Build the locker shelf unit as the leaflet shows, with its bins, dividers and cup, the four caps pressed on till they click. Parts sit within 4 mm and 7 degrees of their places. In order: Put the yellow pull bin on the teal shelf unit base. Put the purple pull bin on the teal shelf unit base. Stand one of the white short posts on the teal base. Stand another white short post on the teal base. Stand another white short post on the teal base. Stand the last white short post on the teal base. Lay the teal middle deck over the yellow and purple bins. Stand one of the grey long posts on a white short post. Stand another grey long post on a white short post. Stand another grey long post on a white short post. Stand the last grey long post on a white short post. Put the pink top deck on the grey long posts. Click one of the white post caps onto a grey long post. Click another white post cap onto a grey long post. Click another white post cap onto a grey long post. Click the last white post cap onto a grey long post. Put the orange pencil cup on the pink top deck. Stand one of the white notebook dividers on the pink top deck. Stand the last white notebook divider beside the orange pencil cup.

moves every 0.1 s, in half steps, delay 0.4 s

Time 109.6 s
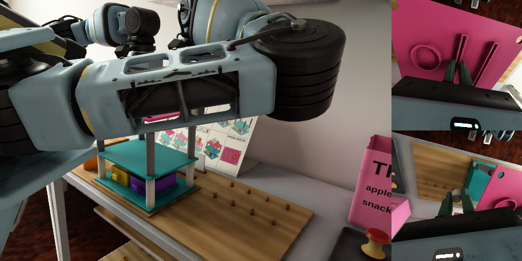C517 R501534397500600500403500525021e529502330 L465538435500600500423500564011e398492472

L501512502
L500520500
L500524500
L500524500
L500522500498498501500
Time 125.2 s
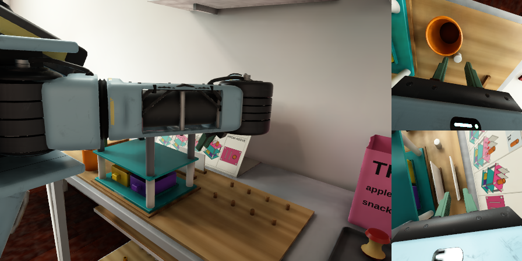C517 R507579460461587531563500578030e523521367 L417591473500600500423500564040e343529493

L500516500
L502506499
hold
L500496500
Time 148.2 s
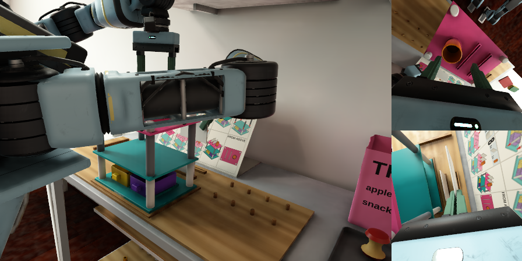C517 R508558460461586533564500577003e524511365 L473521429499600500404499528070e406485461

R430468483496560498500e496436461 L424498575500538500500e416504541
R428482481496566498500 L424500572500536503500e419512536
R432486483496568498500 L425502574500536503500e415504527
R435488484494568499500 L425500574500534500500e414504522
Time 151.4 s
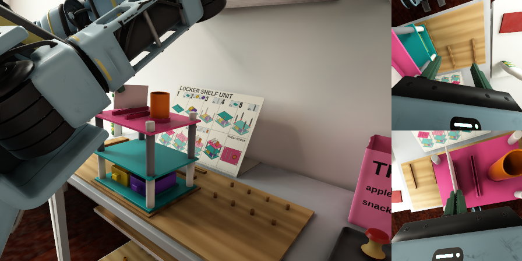C517 R447529437524592532578501437003e498471378 L417532484499600500462500592070e343496491

hold
hold
hold
R500500500500502500519
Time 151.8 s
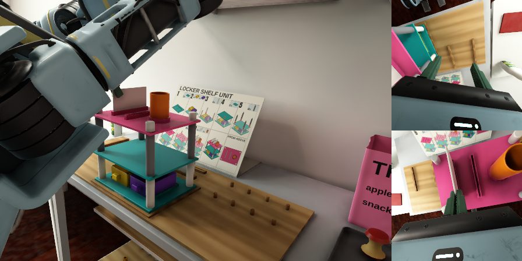C517 R446533435529587539578502437003e497471379 L417532484499600500462500592070e343496491

hold
hold
hold
R502494503
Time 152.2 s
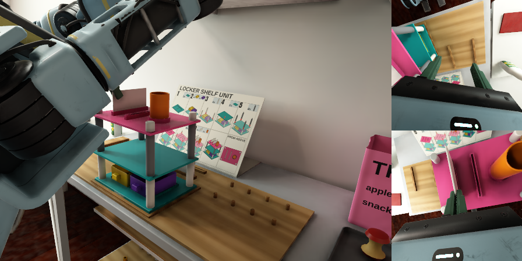C517 R446534435529587539578502437003e497471379 L417532484499600500462500592070e343496491

R511472512
R517454520500496500500
R513456518500490500500
R515468514501478502500
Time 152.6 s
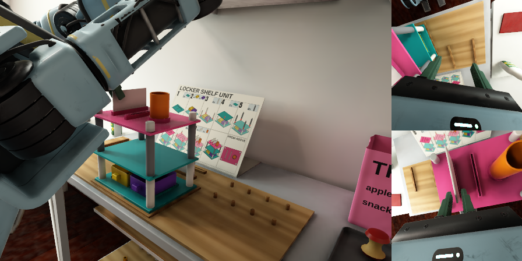C517 R446533435530587538577502436022e497471379 L417532484499600500462500592070e343496491

R536478518505460504500
R562488526506444505508e583550437
R587494532506438508500e590570427
R599498535506438508500e583580427
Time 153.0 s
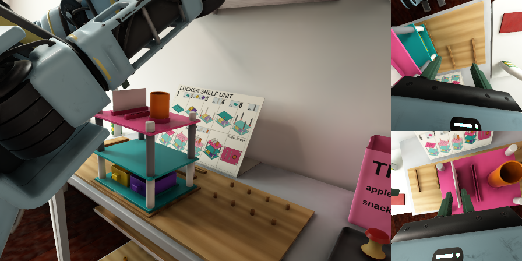C517 R448526439528587539579502439022e498470377 L417532484499600500462500592070e343496491

R588500531506436508500
R572500526506436508500
R565500523505434506500e534584485
R566498521503434508500e522596513
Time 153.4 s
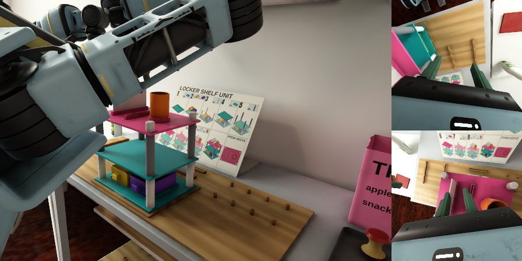C517 R461523444508586550596507472030e513480365 L417532484499600500462500592070e343497491

R567502519502432509500e507584530
R566510518502432509500e494556539
R568516517500434507500
R566538515499444506500
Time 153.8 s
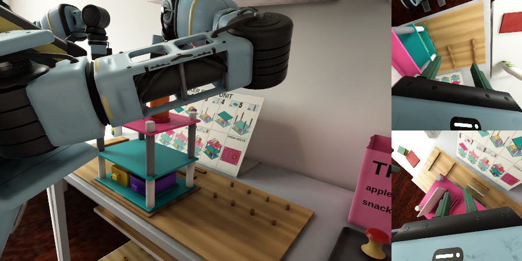C517 R480522450476583550596514524030e524497357 L417532484499600500462500592070e343496491

R562558516501460504500
R551588514501478502500
R532612509
R515626506500498497500
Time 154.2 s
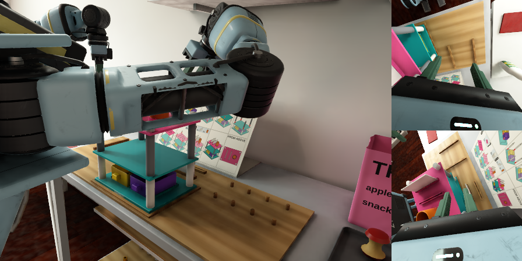C517 R495525454450580532573520566030e524510365 L417532484499600500462500592070e343496491

R504634502
R496628498
R491614492
R485590484
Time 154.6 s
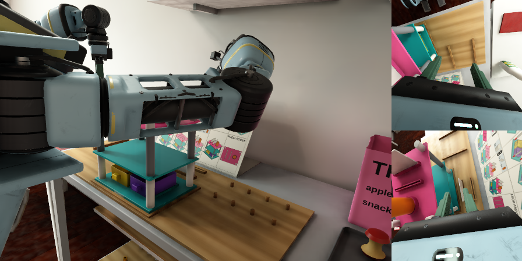C517 R504546456444579524562520576030e522519370 L417532484499600500462500592070e343496490

R479564476
R480536477
R490514487
hold
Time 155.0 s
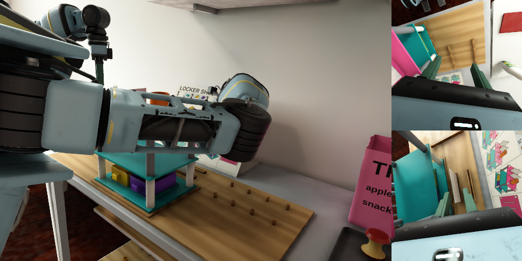C517 R503569456445580524562520576030e522532367 L417532484499600500462500592070e343496491

R500500500
hold
R500512500505500496500
R500536497510500490500
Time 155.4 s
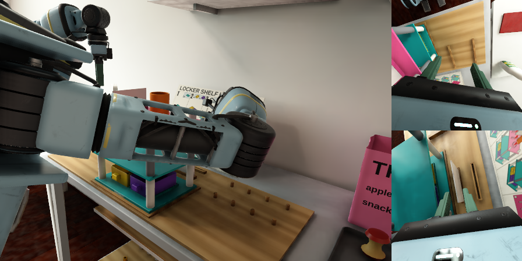C517 R500578451445580525562520576030e523537362 L417532484499600500462500592070e343496490

R499550496513500488500
R499542496
R499528496503500498470
R499512498502500499500
hold
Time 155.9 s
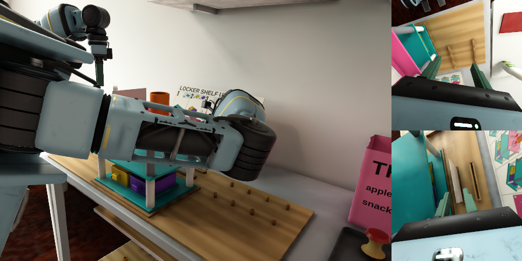C517 R499582451448581527563515576030e523539360 L417532484499600500462500592070e343496491

hold
R500500500
hold
R501490502
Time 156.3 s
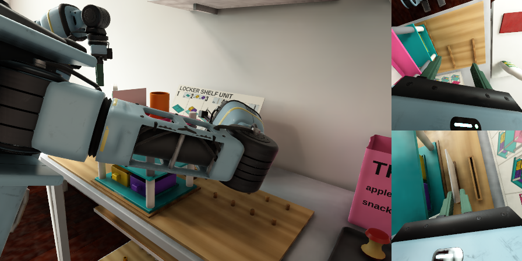C517 R499588450451581531563509577009e523542357 L417532484499600500462500592070e343496491

R504470505
R511450514
R524442529
R527428532
R520406523
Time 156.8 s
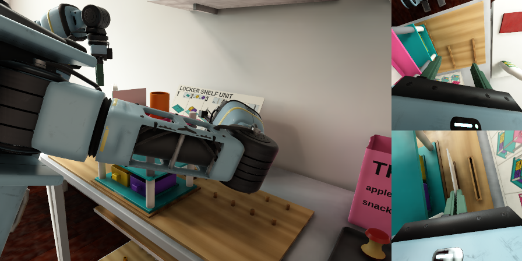C517 R499588451451581531564509577003e523542357 L417532484499600500462500592070e343496490

R510384510
R504374502500500503500
R499378498
R492382496
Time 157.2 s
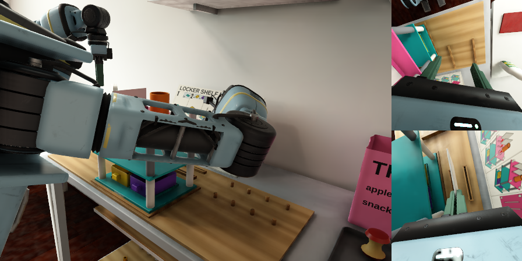C517 R504575456451581531563509577003e523536363 L417532484499600500462500592070e343496490

R480396490500510500500
R464422485499532498500
R452450479499550496500
R446470475498562494500e521464442
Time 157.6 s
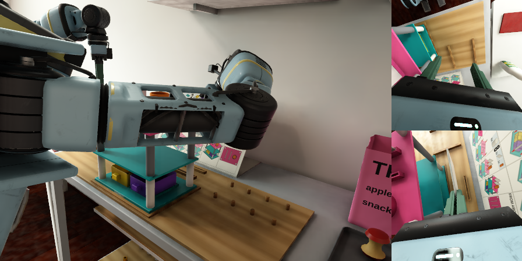C517 R505550457450581531563510577003e523524366 L417532484499600500462500592070e343496490

R446482475496568495500e514456455
R448486474495570496500
R451484474496570495500
R452488473495570496500
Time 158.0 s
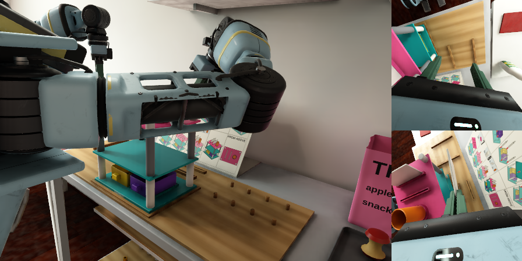C517 R498532454459582540578509562003e525516361 L417532484499600500462500592070e343496491

R451486472495572496500
R446486468492576496500
R440484463492576496500e453416553
R436484458493570498500e446416551
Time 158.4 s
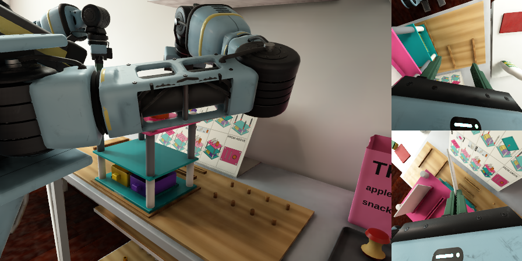C517 R487529448486585552599506516003e527506355 L417532484499600500462500592070e343496491

R435488454494560499500
R440498453496538501500
R448504454
R460510457
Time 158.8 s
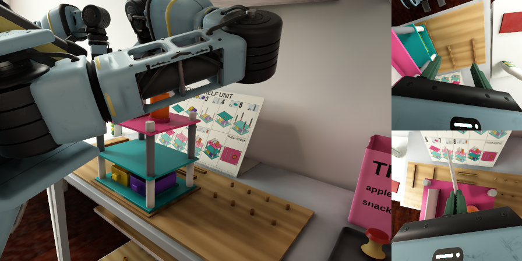C517 R477526442512587548595504469003e520493364 L417532484499600500462500592070e343496491

R468510461500500500500
R480506477
R492502493
hold
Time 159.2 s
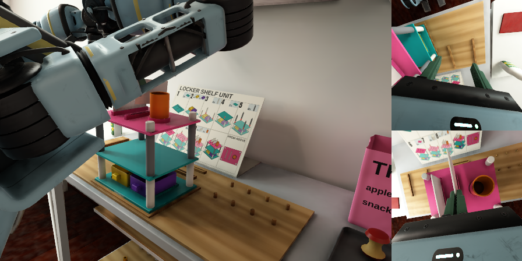C517 R463524433529588537578501437003e512483371 L417532484499600500462500592070e343496491

hold
R503504500
R503508500
R503510500502500499500
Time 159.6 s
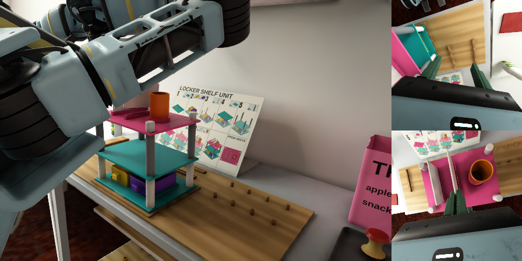C517 R458526426529588537578501437003e511481372 L417532484499600500462500592070e343496491

R501510502
R501510502
R502510503
R505506506
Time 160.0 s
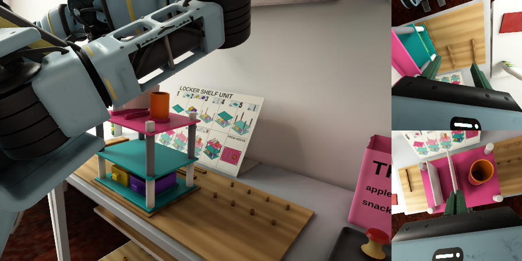C517 R458527426529588537578501437003e511482372 L417532484499600500462500592070e343496491

R506502508
R502506503505500496500
R498512497511500492500
R495514494513500490500
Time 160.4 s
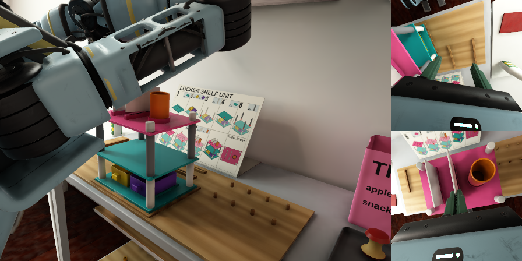C517 R458529427529588538578501437003e511483372 L417532484499600500462500592070e343496491

R495514494510500493500
R496514495e491494504
R498512497
R499506498500500500500
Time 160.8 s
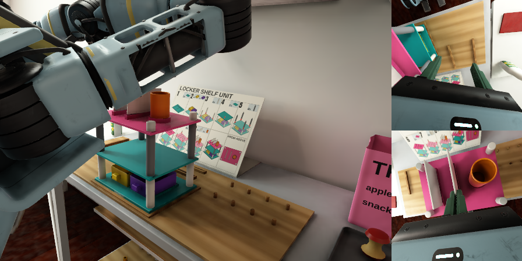C517 R459530427532586541578501437003e511484373 L417532484499600500462500592070e343496491

R500502500
hold
hold
R500502500500500500519
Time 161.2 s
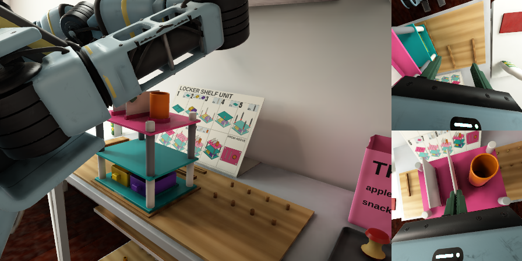C517 R458533426534583544578502437003e510483373 L417532484499600500462500592070e343496491

hold
hold
hold
R505486506
R515462516
